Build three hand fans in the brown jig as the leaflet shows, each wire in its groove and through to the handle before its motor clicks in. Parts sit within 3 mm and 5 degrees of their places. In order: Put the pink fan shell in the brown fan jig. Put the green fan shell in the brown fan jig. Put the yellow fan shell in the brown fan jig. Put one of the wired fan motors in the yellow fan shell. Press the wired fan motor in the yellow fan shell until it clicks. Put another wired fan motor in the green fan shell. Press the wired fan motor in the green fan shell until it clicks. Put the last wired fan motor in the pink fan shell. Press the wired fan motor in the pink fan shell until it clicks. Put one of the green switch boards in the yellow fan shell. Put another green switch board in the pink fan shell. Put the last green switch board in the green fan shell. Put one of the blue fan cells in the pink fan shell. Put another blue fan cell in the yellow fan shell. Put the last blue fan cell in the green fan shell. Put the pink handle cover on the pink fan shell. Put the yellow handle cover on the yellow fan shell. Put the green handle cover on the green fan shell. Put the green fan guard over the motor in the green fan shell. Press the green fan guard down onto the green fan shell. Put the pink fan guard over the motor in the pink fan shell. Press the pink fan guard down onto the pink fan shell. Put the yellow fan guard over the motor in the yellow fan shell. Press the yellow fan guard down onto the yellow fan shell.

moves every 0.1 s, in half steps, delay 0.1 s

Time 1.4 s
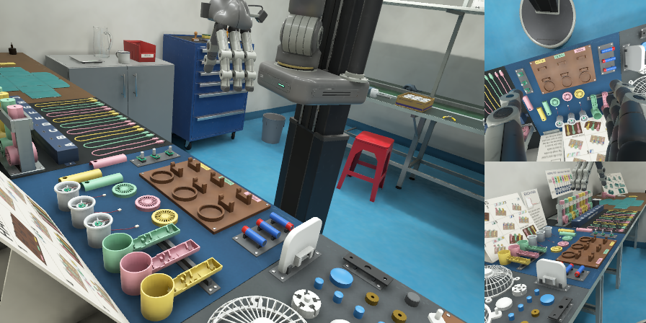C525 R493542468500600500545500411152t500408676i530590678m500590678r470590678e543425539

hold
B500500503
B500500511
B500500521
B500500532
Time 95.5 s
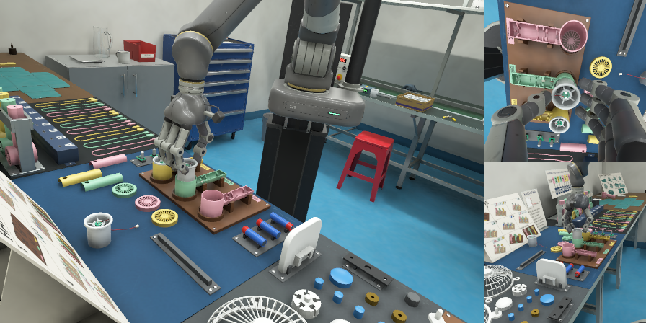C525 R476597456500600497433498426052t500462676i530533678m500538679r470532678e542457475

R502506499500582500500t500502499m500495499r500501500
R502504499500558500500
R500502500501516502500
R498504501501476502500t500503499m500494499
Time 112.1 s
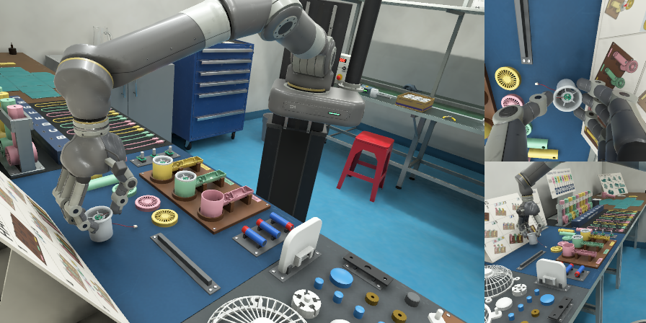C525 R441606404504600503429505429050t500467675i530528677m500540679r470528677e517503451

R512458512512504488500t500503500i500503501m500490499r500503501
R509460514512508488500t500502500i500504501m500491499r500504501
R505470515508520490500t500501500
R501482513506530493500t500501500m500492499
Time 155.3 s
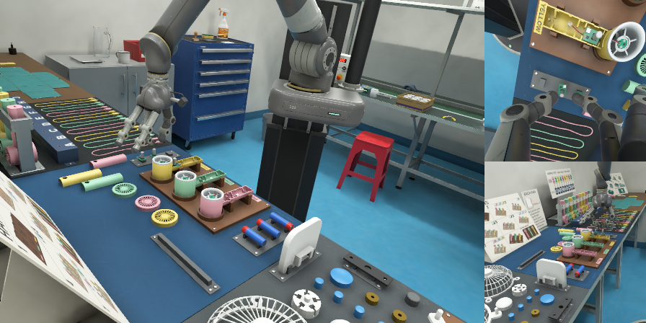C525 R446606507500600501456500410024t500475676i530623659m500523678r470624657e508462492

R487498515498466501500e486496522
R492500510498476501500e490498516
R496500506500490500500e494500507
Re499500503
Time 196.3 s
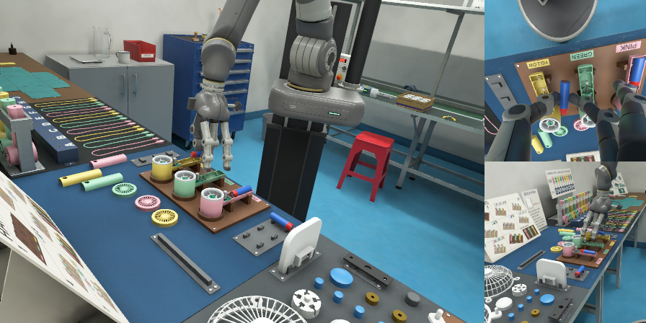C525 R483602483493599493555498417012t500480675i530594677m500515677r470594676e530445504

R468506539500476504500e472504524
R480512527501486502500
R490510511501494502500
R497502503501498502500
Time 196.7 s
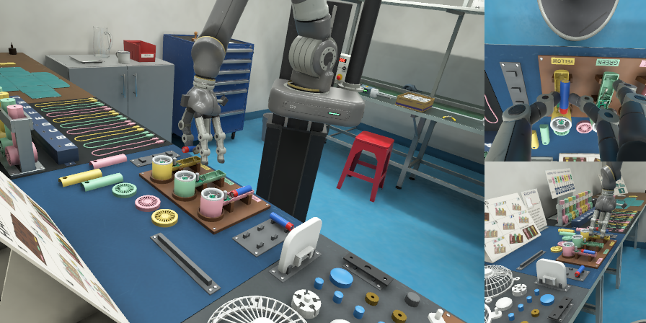C525 R476603492492599491570500428012t500480675i530594677m500515677r470594676e523446509

hold
hold
hold
R497514499501500497500
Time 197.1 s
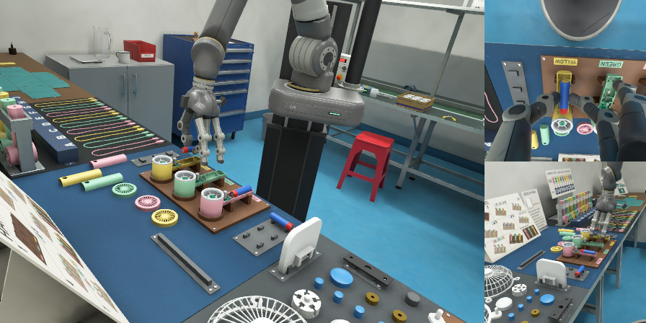C525 R476604493491599492571500429012t500480675i530594677m500515677r470594676e523446510

R496528500503498497500
R496528500
R500522500
R505512502
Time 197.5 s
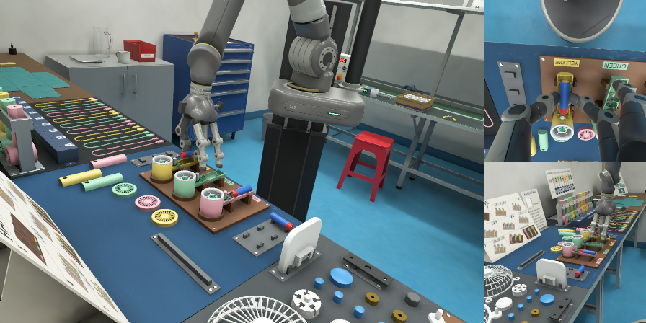C525 R475608492493600493571500430012t500480675i530594677m500515677r470594676e518449507

R504504505500500500500
hold
hold
hold
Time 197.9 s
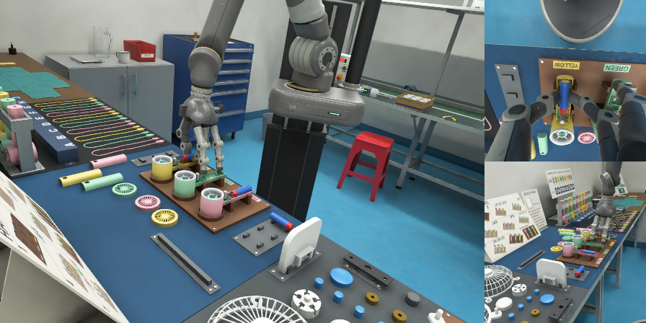C525 R476610493493600493571500430012t500480675i530595677m500515677r470594676e516450508

Rt500508497m500489496
Rt500503499m500496499
Rt500499500m500501500
Rt500498500m500502500
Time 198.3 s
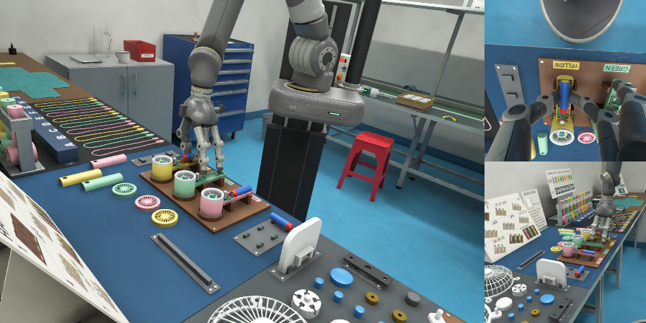C525 R476610493493600493571500430013t500479675i530595677m500516677r470594676e516450508

Rt500497500m500503500
Rt500496500m500504500
Rt500496500i500515492m500506500r500513493
Ri500523486m500506500r500522488
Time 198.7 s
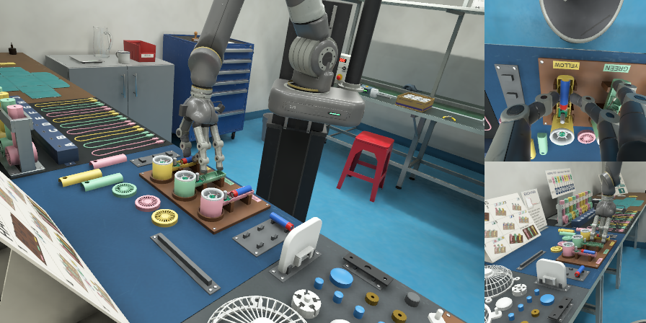C525 R476610493493600493571500430019t500477675i530595677m500519677r470594676e516450508

Rt500498500i500524484m500504501r500520489
Ri500516488m500503501r500514491
Ri500510492r500511492
Rr500509493
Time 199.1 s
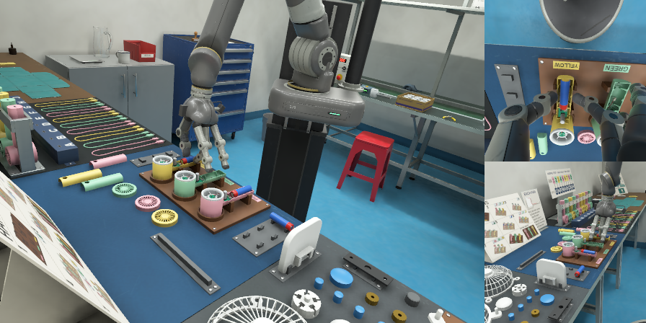C525 R476610493493600493571500430027t500474675i530618662m500524678r470615665e516450508

R500496500i500504497
R504480498500498500500r500503497
R513466494500494500500
R528474480503482501500
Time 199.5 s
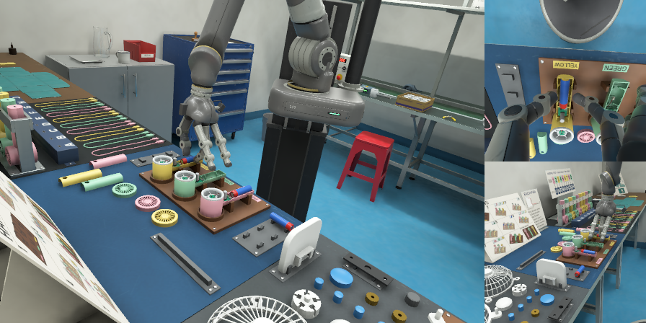C525 R476608493493600493572500430028t500473675i530625657m500525678r470623658e518448508

R542488463504472500500
R546498452504466500500
R551500452504464500500
R551500454504466500500
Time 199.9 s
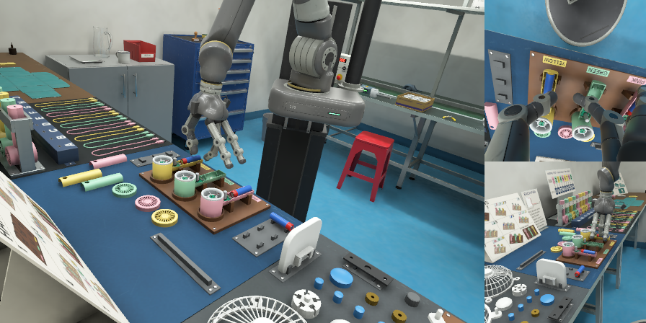C525 R484604486494600494584502445028t500473675i530625657m500525678r470624657e526446506

R549500453503466501500
R549500453502464499500
R550500455504464498500
R549498453502466499500
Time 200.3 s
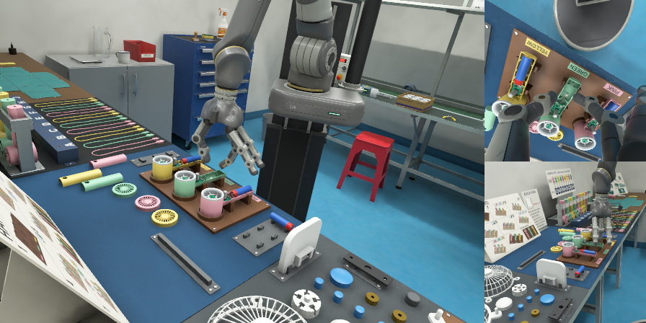C525 R495605475495600495595503470028t500473675i530625657m500525678r470624657e532445501

R551500452502466499500
R550500455502466499500
R549500453502466499500e527502477
R549500453502464499500e527504477
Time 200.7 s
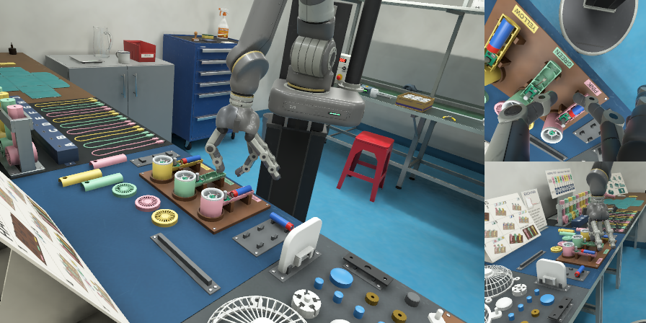C525 R507604465496600496600504497028t500473675i530625657m500525678r470624657e537445497

R551500452504464498500e522504481
R550500455504466498500e518504483
R549500453502466499500
R549500453502466499500
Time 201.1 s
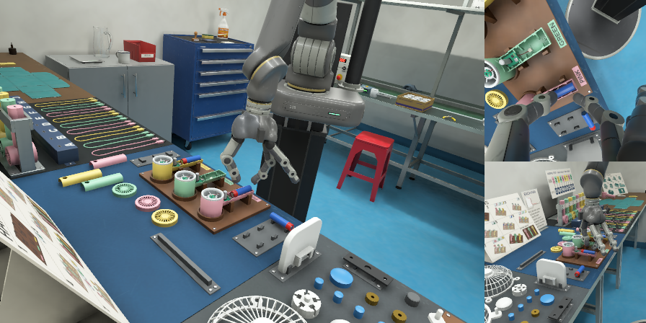C525 R518604454498600498597503524028t500473675i530625657m500525678r470624657e543446492

R549500453502466499500
R550500455501466497500
R551500454501466497500
R551500452501464497500
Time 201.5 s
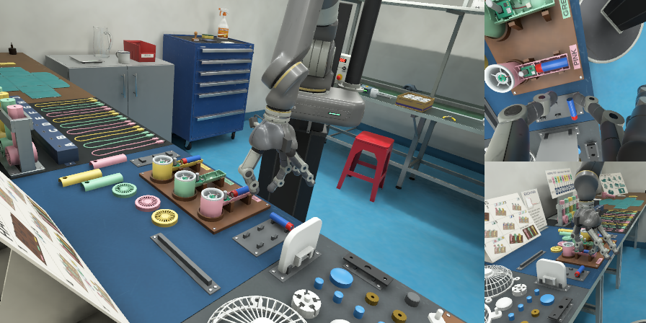C525 R529605444499600499587502549028t500473675i530625657m500525678r470624657e546448488

R548502456502466499500
R537510465500476500500
R525516477499486498500
R511512490
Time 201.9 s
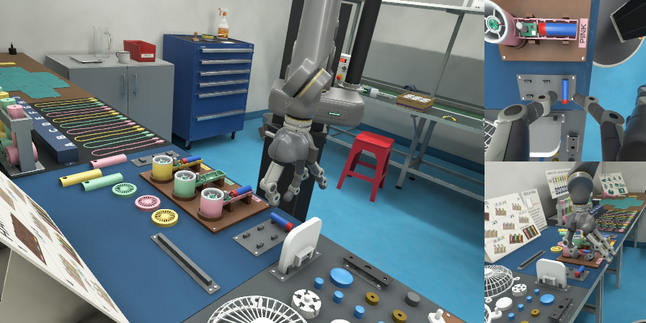C525 R538605435499600500574500568028t500473675i530625657m500525678r470624657e549451482

hold
R500500500
hold
hold
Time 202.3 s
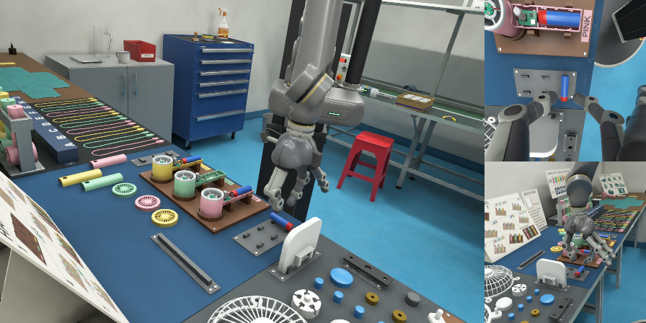C525 R540607433500600500571500570028t500473675i530625657m500525678r470624657e548452481

hold
R500514500
R502530499
R501538497
R499538498
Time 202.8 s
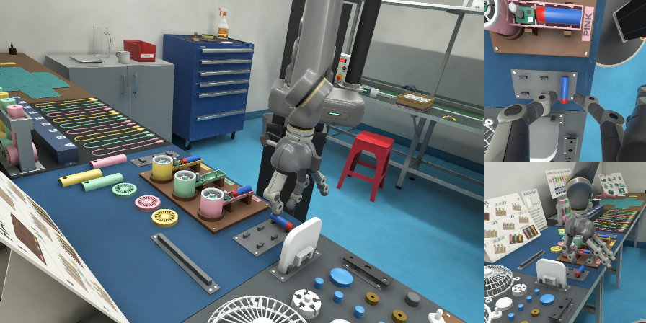C525 R540610433500600500571500570028t500473675i530625657m500525678r470624657e548454478

R500534500
R500526500
hold
R500502500
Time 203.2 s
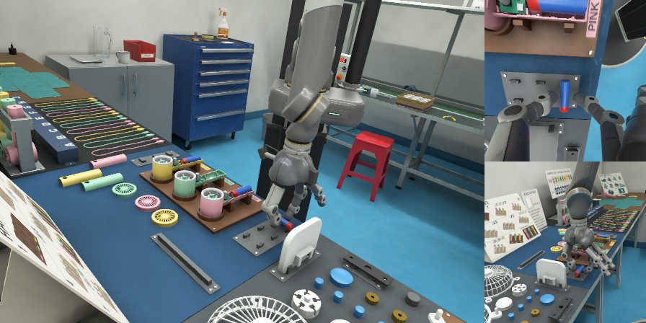C525 R540618433500600500571500570028t500473675i530625657m500525678r470624657e546458472

hold
hold
Rt500503500m500496500
Rt500509500m500495500
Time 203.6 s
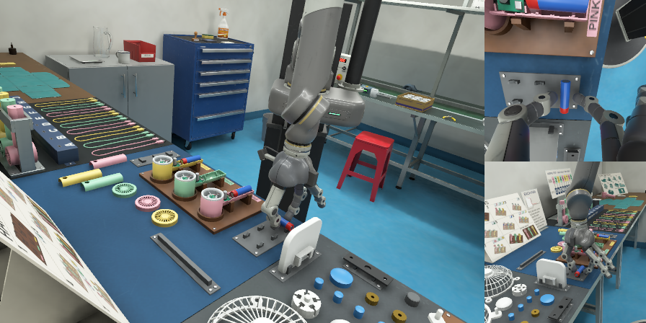C525 R540618432500600500571500570028t500473675i530625657m500525678r470624657e546459472

hold
Rt500504500m500495500
Rt500499500m500495500
Rm500495500
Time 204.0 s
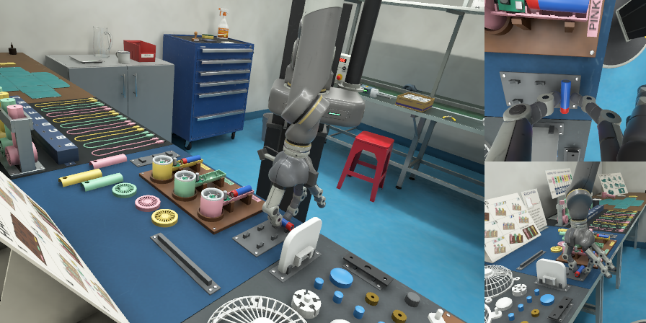C525 R540618432500600500571500570017t500480676i530625657m500520678r470624657e546459472

Rt500503499i500499501m500496498r500499501
Rt500509498i500494505m500491496r500495504
Rt500513496i500493506m500485493r500493506
Ri500493506r500492506
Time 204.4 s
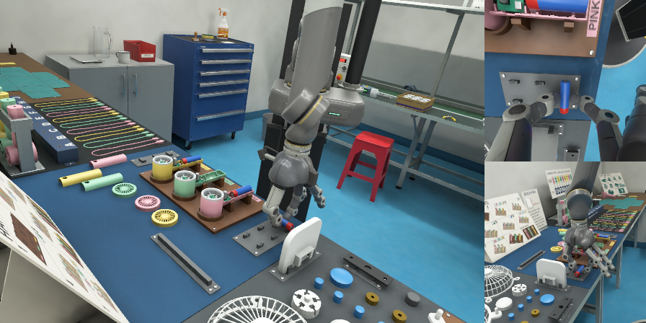C525 R540618433500600500571500570013t500480676i530622659m500517677r470622659e546459472

R500496500t500511496i500492506m500484494r500492506
R500478500t500511496i500492506r500492506
R497460503498502501500i500492506r500492505
R488446512497510499500i500492505r500492505e508464547
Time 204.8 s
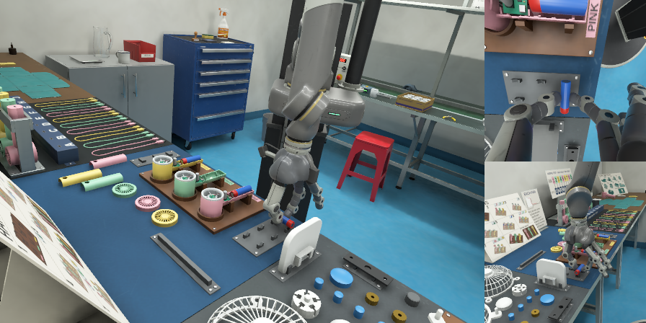C525 R540615432500600500571500570012t500481675i530613666m500517677r470613666e547457473

R479440521497520499500i500492505m500484493r500492505e506460557
R472454524497528499500i500493504r500492505
R466474531497532499500i500493504r500492504
R461490531497536499500i500494503r500492504
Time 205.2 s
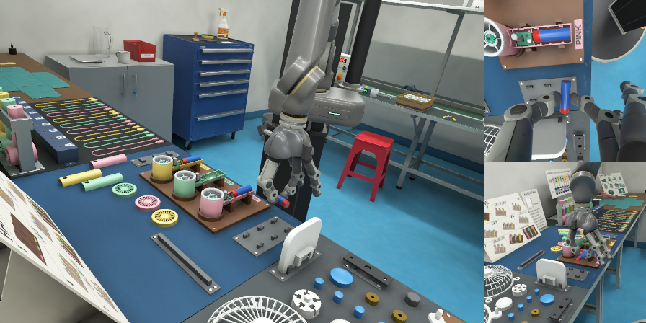C525 R535604437500600497582502557012t500481675i530604672m500517677r470603672e548449485

R462496533497536499500i500495503r500493504
R464498532497534497500i500496502r500495503
R464500532497534497500
R464502532497534499500
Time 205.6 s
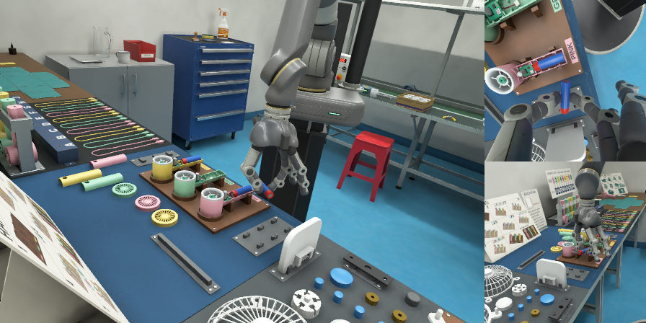C525 R527603444501600494595501533012t500481675i530598675m500517677r470596676e545447490

R464500532497534497500
R464498532497534497500i500498500m500484494
R462498533497534497500
R464500532497536497500
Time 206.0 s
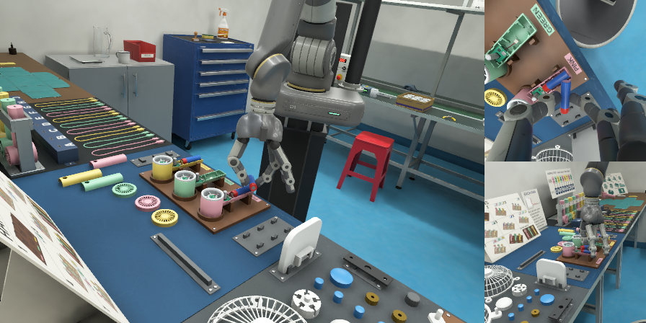C525 R519603452501600491600500506012t500481675i530596676m500517677r470595676e541446494

R463500530497536497500
R464500532497534497500
R464500532496534495500
R464500532496534495500
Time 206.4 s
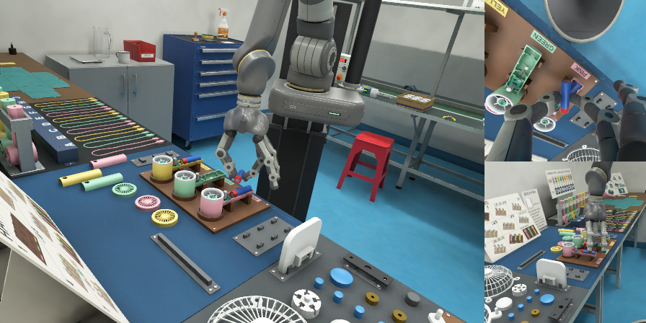C525 R511603459500599488598497479012t500481675i530595676m500517678r470595676e536445499

R464500532497534495500
R464500532497534495500e483500517
R464500532497534495500e483500517
R464500532496534495500e481500520
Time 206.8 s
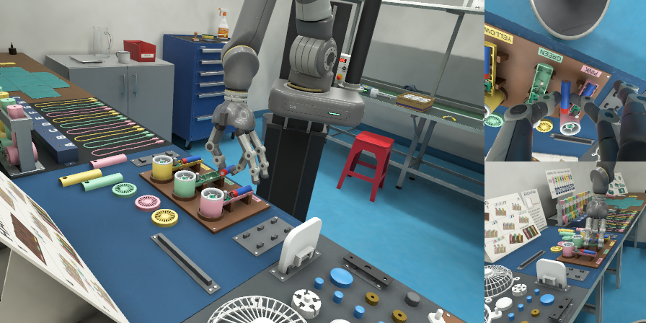C525 R503603466501599485588492454012t500481675i530595676m500517678r470595676e531445504

R464500532496534495500
R468500530497530495500
R473500523497524495500
R486500513499514498500
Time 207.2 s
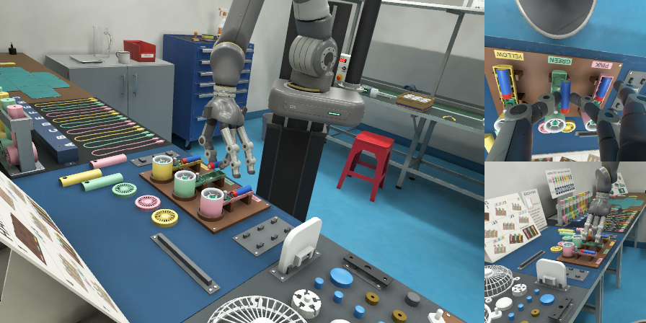C525 R495603472501598482574487434012t500481675i530595676m500517678r470595676e527445508

hold
hold
R500500500
hold
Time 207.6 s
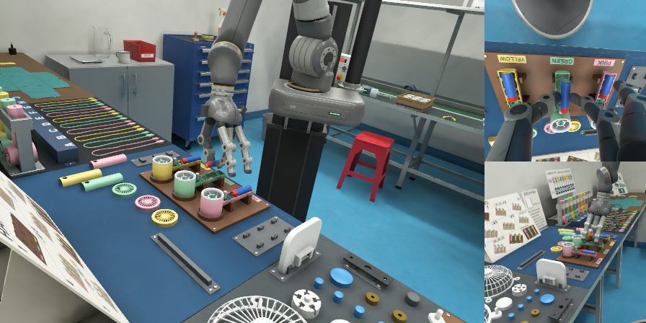C525 R495603473501598482571486431012t500481675i530595676m500517678r470595676e526445509

hold
hold
R496512500501500497500
R494526501503500497500
R496528500503500497500
